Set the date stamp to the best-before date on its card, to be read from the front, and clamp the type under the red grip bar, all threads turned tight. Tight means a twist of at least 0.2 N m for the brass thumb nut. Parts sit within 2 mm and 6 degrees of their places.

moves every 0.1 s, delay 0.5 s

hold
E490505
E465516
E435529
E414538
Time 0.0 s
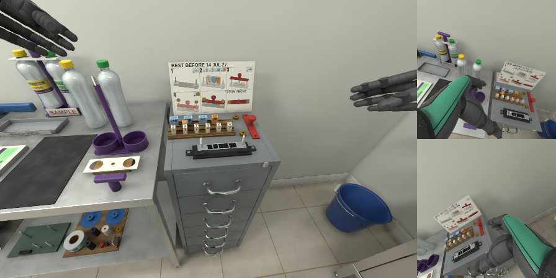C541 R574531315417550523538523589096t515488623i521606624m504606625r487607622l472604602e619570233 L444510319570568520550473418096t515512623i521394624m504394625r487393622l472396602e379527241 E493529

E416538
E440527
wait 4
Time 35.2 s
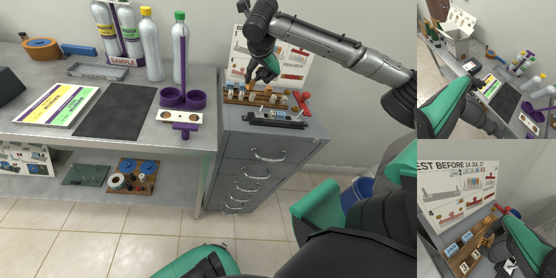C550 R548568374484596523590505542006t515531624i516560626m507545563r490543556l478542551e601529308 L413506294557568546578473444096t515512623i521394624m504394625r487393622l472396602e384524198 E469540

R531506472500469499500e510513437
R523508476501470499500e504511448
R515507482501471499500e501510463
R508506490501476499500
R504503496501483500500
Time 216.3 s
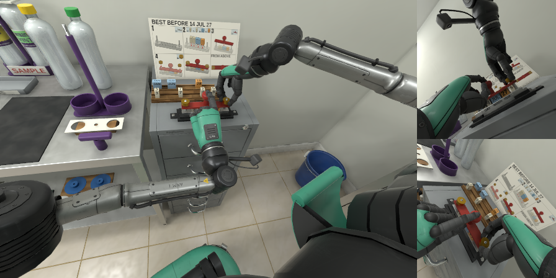C549 R520574355500600501433500575016t516529624i524559625m506561625r491541558l479540552e610530293 L503580344476545586514590458000t532422594i529390621m506460564r490463559l478462555e441562260 E469540

R501500502500509501500r500501499
R501500501500509500500t505528489i497487495
R500500501500509500500
R500500502500508500500
R500500502500508500500
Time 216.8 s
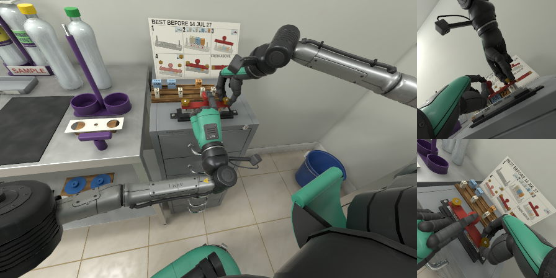C549 R520574355500600501444499583016t514529624i524558625m506561625r490542556l478541551e609530294 L503580344476545586514589458000t532422594i529390621m506460564r490463559l478462555e441562260 E469540

R500500501500509500500t508528489
R501500501500509500500
R501500502499509500500 Li498526505
R501500502499509500500
R501500502500509500500t511528489
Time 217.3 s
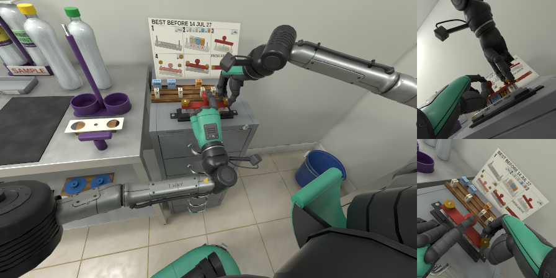C549 R520574355500600501456499590015t512529624i525558625m506561625r490543556l478542551e608530295 L503580344476545586514589457000t532422594i529390621m506460564r490463559l478462555e441562260 E469540

R501500501500509500500
R501500501500509500500 Li497526506
R501500501500509500500
R501500501500509500500t513528489i496487495m499484493 Li496527506
R501500501500509500500
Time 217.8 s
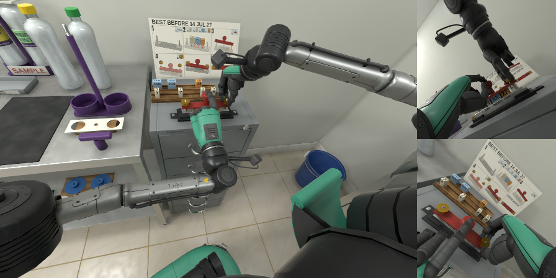C549 R521574355500600501471499596014t510530623i525558625m506561625r490543556l478542551e607529297 L503580344476545586514589457000t532422594i529390621m506460564r490463559l478462555e441562260 E469540

R501500501499509500500t514528489i496486494m499484492
R501500502499510500500
R502500502500510500500e494495507 Li497527505
R502500501500510500500t515528488
R502500501500509500500
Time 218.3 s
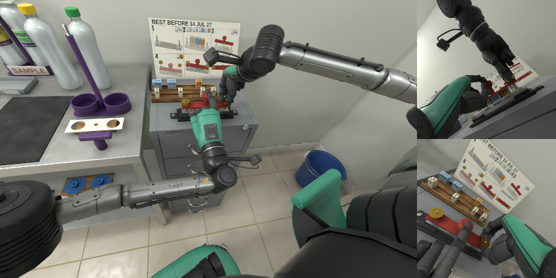C549 R521574355499600501485499599014t510530623i525558625m506562625r490543556l478542551e605528299 L503580344477545586514589458000t532422594i529390621m506460564r490463559l478462555e441562260 E469540

R502500501499507499500
hold
hold
R500500501500500500500
hold
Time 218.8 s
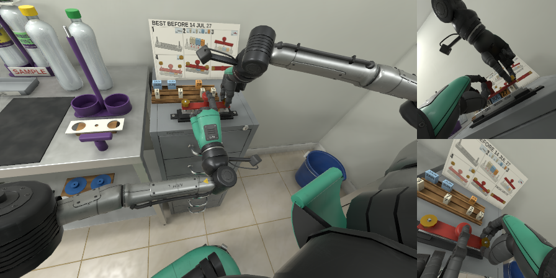C550 R522579355499600501501499600014t512530623i524558625m505562625r490543556l478542551e604531300 L505585344478544587513590457000t532422594i529390622m506460564r490463559l478462555e441566261 E469540

hold
R501500501t514529488 Li497526504
R500500501500500500500
hold
hold
hold
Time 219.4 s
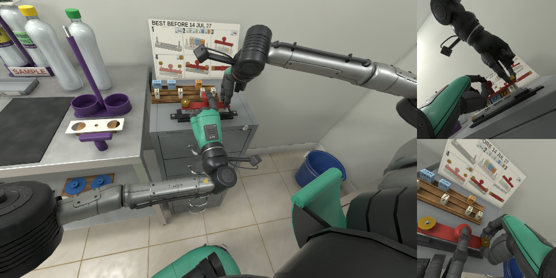C550 R522579355500600501504499600015t513530623i525558625m505562625r490543556l478542551e603531302 L505585345478544587513590457000t532422594i529390622m506460564r490463559l478462555e441566261 E469540

Rt513528489m500485493
Rt507514496i498493497m500492497 Li497527505
Rt500499500i500501500m500499500
Rm500501500
Rt501499500i500502500m500501500
Rt501499500i500502500m500502500
Rt501498500i500503500m500503500
R500501501t502493500i500511500m500508499r500498503l501498502
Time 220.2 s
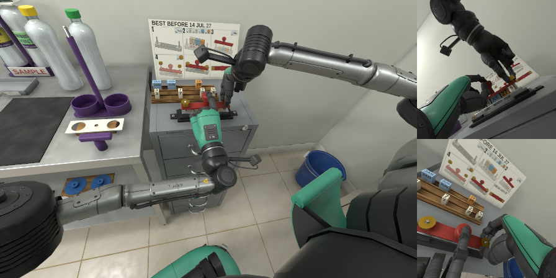C550 R522579355500600501503499600016t513529624i525558625m505562625r490543556l478542551e603531301 L505585345478545587513589457000t532422594i529390621m506460564r490463559l478462555e441566261 E469540

Ri500513500m501506500r500498506l500498505 Li497527506
Rt501497500i499508500m501504500r500498506l501498505
Rt500501500i499502500r500500503l500499502
Ri499499500r500500502l500500502
Rt500501501r500500502l500500502 Li497527505
hold
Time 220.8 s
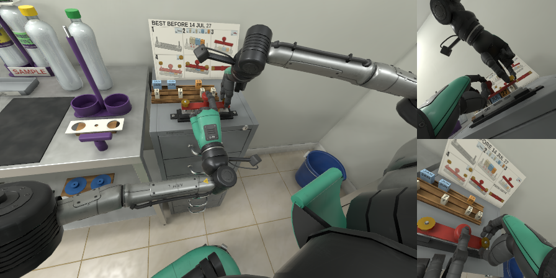C550 R522579355500600501504499600026t514524624i525564625m505567625r490542557l478541551e602531302 L505585345478545587513590457000t532422594i529390621m506460564r490463559l478462555e441566261 E469540

Rr500500502l501500502
Rr500500502
R501494501500502501500r500500502
R504485502499502503500l500500501
R512473504500501508500
R524465507500499513500
R533462508500499517500 L499506501
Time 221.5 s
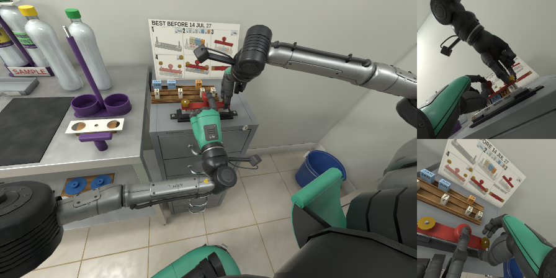C550 R522579355500600501504499600034t515522625i524572625m506571625r490540564l479539558e602531302 L505585345478545587513590457000t532422594i529390621m506460564r490463559l478462555e441566261 E469540

R537463509501499518500 L499503501e497504497
R538464509501498519500t500494500i500505500m500506500 L499499501e497506496
R538464508501498519500i500506500 L499496500i497525504e497506496
R534466508500498518500 L499492500e497506496
R528472509500498518500 L499489500i498518502e497508495
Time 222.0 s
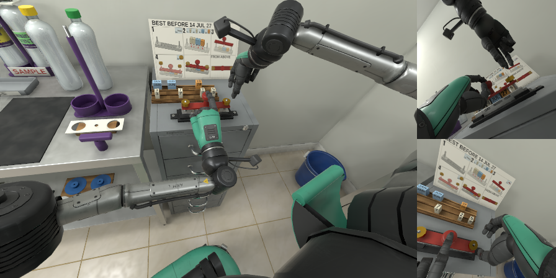C550 R528567357487599501505500600034t515522625i524572625m506571625r490540566l479539560e608532295 L505585344478544587513590457000t532422594i529390622m506460564r490463559l478462555e441566261 E469540

R519482508500498515500 L499487501i498514501e498510494
R511493505501499511500 L499486501i499505500e499510493
R504499502500500507500 L495485499i500499500e496511492
L489486496i502484498e490512489
L478488491500503500500i502480497e476513484
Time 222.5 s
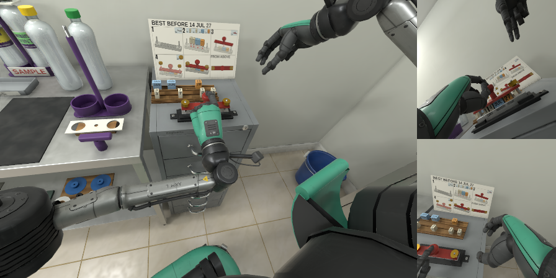C550 R545547363452588501501500600045t514517625i524577625m506577626r490540566l479539560e618541278 L504580345476546586513589456000t532422594i527407625m506460564r490463559l478462555e440570259 E469540

L468487486500506500500i502483496e459507479
L461489480500511501500e444499475
L460491476499515501500e436490469
L460495475498517501500e434484462
L460495475498518500500e438478456
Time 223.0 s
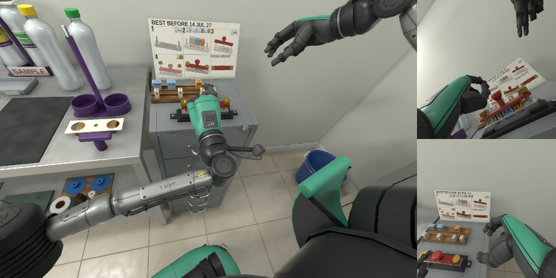C550 R548545364442582500500500600046t514516625i524578625m506577626r490540566l479539560e618543275 L501574344477547585513588455000t532422594i527403625m506460564r490463559l478462555e438574256 E469540

L460496475498518500500e443475450
L461496476498518500500e451472446
Re499503501 L467496479498515500500e463475452
L475497485498512500500
L486499492499507500500
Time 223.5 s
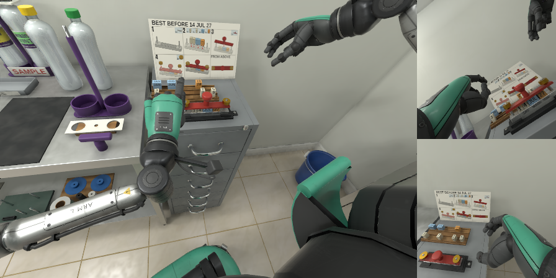C550 R549542367442582500500500600046t514516625i524578625m506577626r490540566l479539560e620540278 L483567336496549587501587451000t532422594i529390621m506460564r490463559l478462555e413569244 E469540

L494500497
hold
L500500500
hold
hold
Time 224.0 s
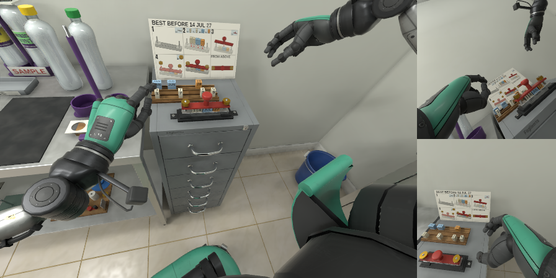C550 R549542367443582500500500600046t514516625i524578625m506577626r490540566l479539560e620541278 L468565326518551584488586450000t532422594i529390621m506460564r490463559l478462555e391557220 E469540

hold
R500500498
hold
hold
hold
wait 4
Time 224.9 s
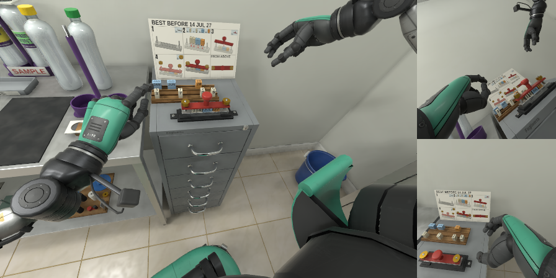C550 R549542366443582501500500600046t514516625i524578625m506577626r490540566l479539560e620541278 L467565325519551584487586450000t532422594i529390621m506460564r490463559l478462555e390557218 E469540

hold
hold
hold
hold
hold
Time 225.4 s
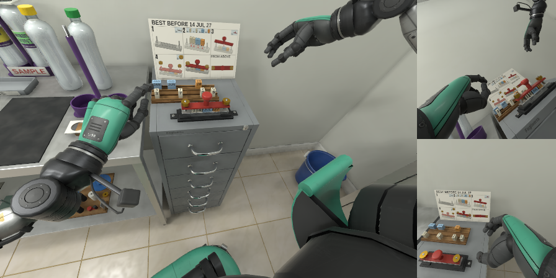C550 R549542367443582501500500600046t514516625i524578625m506577626r490540566l479539560e620541278 L467565325519551584487586450000t532422594i529390621m506460564r490463559l478462555e390557218 E469540

hold
hold
hold
hold
hold
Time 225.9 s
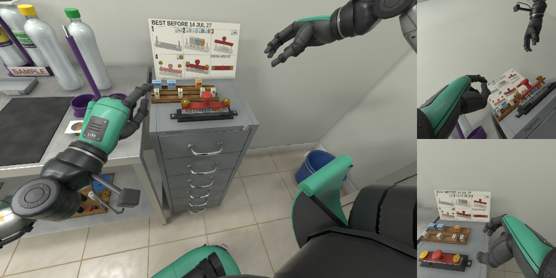C550 R549542367443582501500500600046t514516625i524578625m506577626r490540566l479539560e620541278 L467565325519551584487586450000t532422594i529390621m506460564r490463559l478462555e390557218 E469540

done
